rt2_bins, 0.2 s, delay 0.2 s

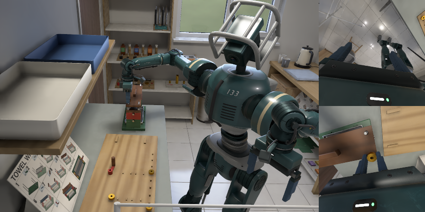R 274 -542 205, 0 0 -100, 51 86 0, 26. L 298 388 370, 0 0 -100, 0 -100 0, 110. Base. Camera 864 690 887, -48 -74 -47, -85 53 4

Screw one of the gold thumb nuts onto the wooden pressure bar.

0 128 128 125 128 128 128 254 128 128 128 128 128 128 0 128 128 128
